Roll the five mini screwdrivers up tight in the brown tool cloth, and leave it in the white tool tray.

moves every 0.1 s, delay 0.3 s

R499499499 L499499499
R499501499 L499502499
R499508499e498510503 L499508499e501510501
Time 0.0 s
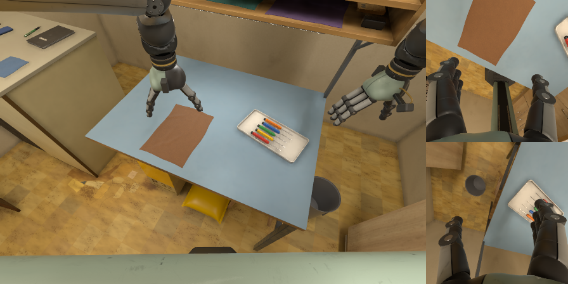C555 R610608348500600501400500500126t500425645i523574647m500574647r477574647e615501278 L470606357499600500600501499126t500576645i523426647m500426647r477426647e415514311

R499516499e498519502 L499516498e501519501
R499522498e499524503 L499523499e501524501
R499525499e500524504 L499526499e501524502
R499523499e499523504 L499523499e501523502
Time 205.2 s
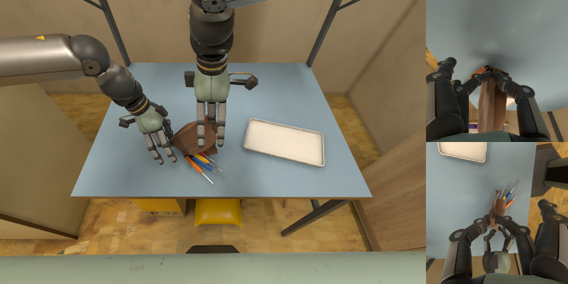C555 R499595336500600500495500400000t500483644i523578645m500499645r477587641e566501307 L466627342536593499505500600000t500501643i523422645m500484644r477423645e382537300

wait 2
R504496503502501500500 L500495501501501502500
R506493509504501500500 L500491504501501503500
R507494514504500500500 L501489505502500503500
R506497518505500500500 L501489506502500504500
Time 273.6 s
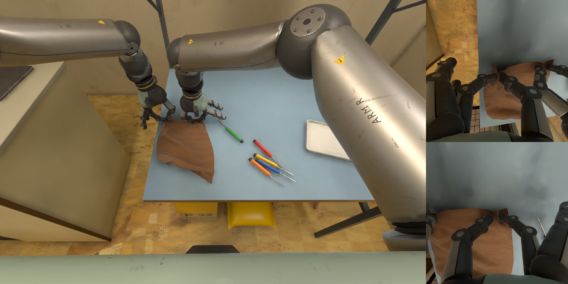C555 R484640374500599514598497522007t500485645i523602629m500510647r477603629e537539320 L455637372517598495598483502000t500511643i523423645m500494642r477422645e407536315

Rt500506500m500494500
R503503499t500506499
R503503499t500507499
Rt500508499
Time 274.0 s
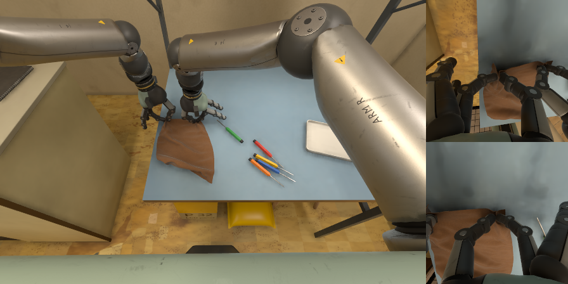C555 R484640374500599514598497522000t500488646i523602629m500505647r477603629e538538320 L455637372517598495598483502000t500511643i523423645m500494642r477422645e407536315

Rt500506497m500490495r500499501
R504502499t500516492i500496504m500475486r500496503
Rt500526485i500494505m500462474r500494505
R503502499t500528482i500494505m500461469r500494505
Rt500527483i500494505m500462470r500494505
Ri500494505r500494505
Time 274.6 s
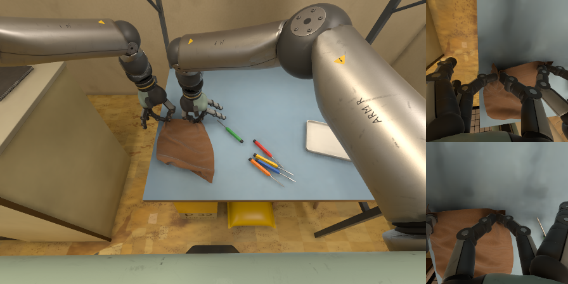C555 R484640374500599514598496522000t500490646i523602629m500504648r477603629e537538320 L455637372517598495598483502000t500511643i523423645m500494642r477422645e407536315

Ri500493505r500493505
Rr500493505
Ri500496503r500494504
Ri500495503r500494503
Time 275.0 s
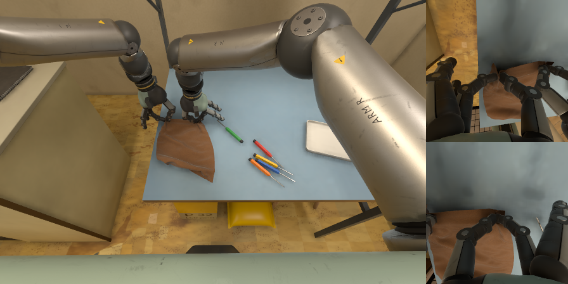C555 R484640374501599514598496522000t500492645i523596635m500502647r477596635e537538319 L455637372517598495598483502000t500511643i523423645m500494642r477422645e407536315

R503500498500500501500r500496502 L501498498500500501500
R505496497499499504500i500498501r500497502 L502495496500500503500
R506490495499501505500i500498501r500495502 L503492495500500505500
R507485493499505504500t500525485i500497501m500462472 L504491494500500506500
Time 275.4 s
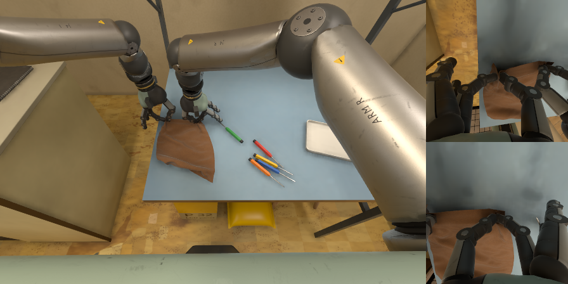C555 R484640374501599514598496522000t500492645i523589640m500502647r477587641e537538319 L455637372517598495598483502000t500511643i523423645m500494642r477422645e407536315

R507484491500507503500t500521489m500468479r500497501 L504491494500500505500
R507484490500509502500t500523487i500497502m500465475r500496502 L503492494500500505500
R506487491500508501500t500526485i500496502m500462471 L502493495500501505500
Rt500504499i500501499m500497497r500503498
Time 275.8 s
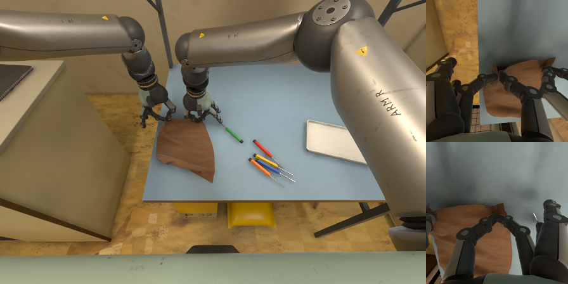C555 R486637372496599513598502519000t500492645i523585642m500503647r477581644e544536320 L455634370511599495599489502000t500511643i523423645m500494643r477422645e409533315

Ri500508495r500512493
Rt500505498i500514492m500494496r500516491
Rt500517492i500506496m500476486r500507496
Rt500516492i500494503m500476486r500493504
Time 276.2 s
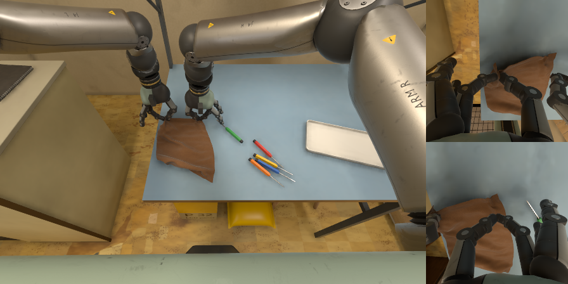C555 R488632369495599514600504509000t500492645i523581644m500503648r477579645e550532321 L456632369505600495600495501000t500511643i523423645m500494643r477422645e412530316

Rt500510495i500493504m500485492r500493504
Rt500503498i500493504m500493496r500493504
Rt500500499i500494503m500497498r500495503
Ri500502499r500502499
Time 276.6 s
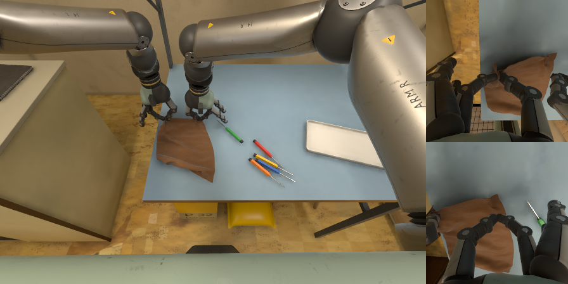C555 R488632369495599514600504509000t500493645i523589639m500505647r477589639e550532320 L456632369505600495600495501000t500511643i523423645m500494643r477422645e412530316

Rt500502498i500505497m500495497r500505497
Ri500507496m500495498r500507496
Ri500505497r500505497
Rt500502499i500504498m500496498r500503498
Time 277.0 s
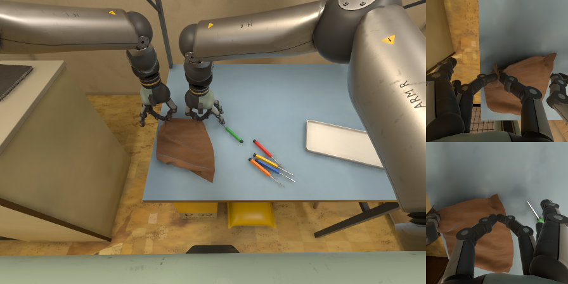C555 R488632369495599514600504509000t500492645i523582643m500506647r477582643e550533320 L456632369505600495600495501000t500511643i523423645m500494643r477422645e412530316

Rr500502499
hold
Rr500501499
Ri500501499
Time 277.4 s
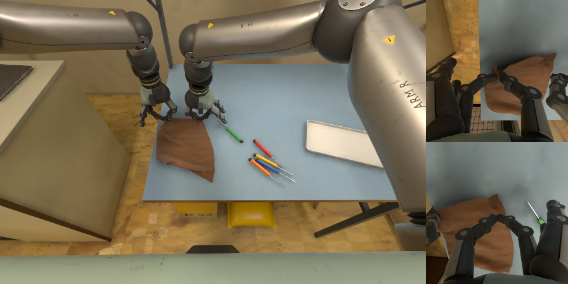C555 R488632369495599514600504509000t500492644i523591639m500506647r477590639e550533320 L456632369505600495600495501000t500511643i523423645m500494643r477422645e412530316

hold
hold
Ri500499500
Ri500499500
Rt500501499
hold
hold
Rt500502499
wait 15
R499500500500493499500 L500500501500499498500
R497501501500485498500t500498500i500503499m500501500r500503499 L500502502500499497500
R495502502500482498500t500489501i500508495m500511501r500507495 L499503502500500497500
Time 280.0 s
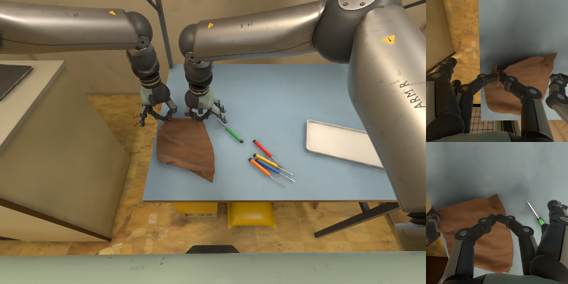C555 R488632369495599514600504509000t500491644i523590638m500506646r477590638e550533320 L456632369505600495600495501000t500511643i523423645m500494643r477422645e412530316

R496503502500482498500t500482501i500511492m500520501r500510492 L499503502500500497500
R497503502500483499500t500483500i500509493m500519500r500506495 L499502502501500497500
R496503502501484500500t500488500r500509492 L500502502501500497500
R496503502501484500500t500494500m500505500r500508493 L500502502500500497500
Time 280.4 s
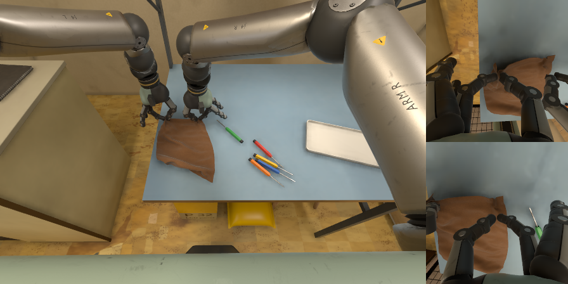C555 R486633370495599512595501530006t500487644i523595635m500510647r477596635e547532320 L455633370509599495600491502000t500511643i523423645m500494643r477422645e411532316

R495504503500485500500t500498500m500501500r500504496 L499502502500500497500
R495504503500486500500r500503497 L499502503500500497500
R496504502501487500500 L499502502500499497500
R498502501501492500500t500501500m500499500r500503498 L500501500
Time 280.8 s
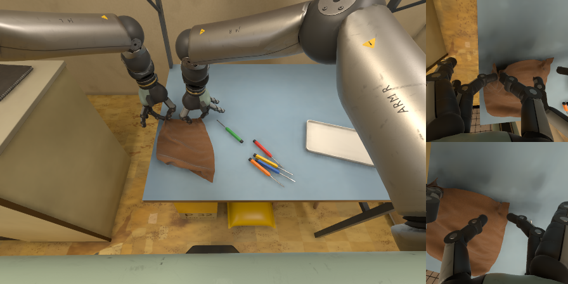C555 R484635372493599512585500553035t500473645i523602629m500526647r477601631e544532320 L455635372514599495599486502000t500511643i523423645m500494642r477422645e409533315

R500500499500497500500 L501500499501500499500
Rr500503497
Rr500501499 L501499499500500500500
hold
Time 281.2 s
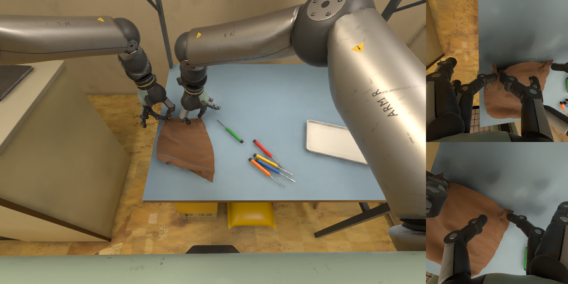C555 R482636373492599511576499565034t500473645i523602630m500525647r477601631e541533319 L455636373517598495598483503000t500511643i523423645m500494642r477422645e408535315

Rm500499500
hold
R501499499
hold
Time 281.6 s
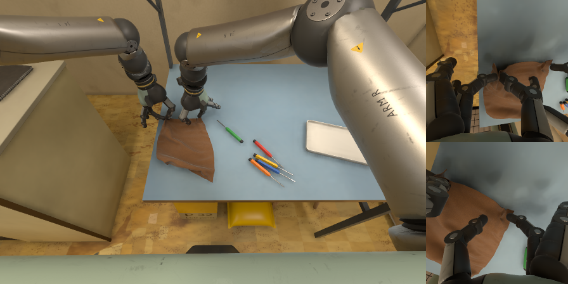C555 R482636373492599511576499565032t500474645i523602630m500524647r477602629e541533319 L455636373518598495598482503000t500511643i523423645m500494642r477422645e407535315

hold
R502502498502500498500
R502504498503500497500
R502505498
R502505498501501499500
R502505498
R501504499501500500500
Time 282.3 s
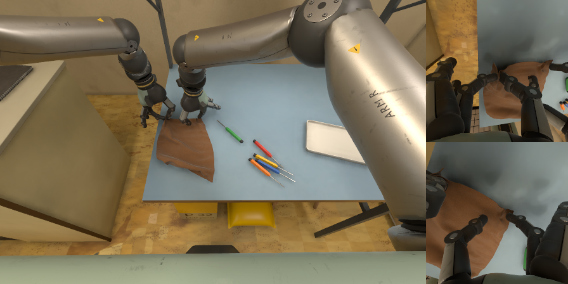C555 R483638373494599513576496565032t500474645i523602630m500524647r477602629e540533319 L455636373518598495598482503000t500511643i523423645m500494642r477422645e407535315

hold
hold
L500499499
hold
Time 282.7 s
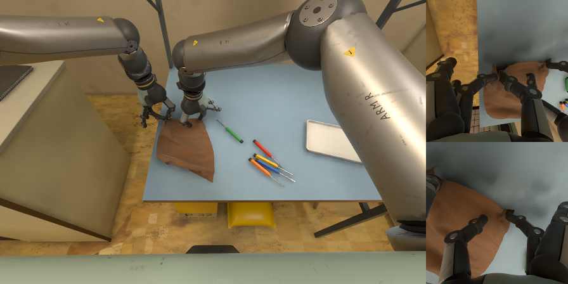C555 R483640373495599514576495564032t500474645i523602630m500524647r477602629e539534319 L455636373518598495598482503000t500511643i523423645m500494642r477422645e407535315

Rt500500501
R501501499
R501502500
hold
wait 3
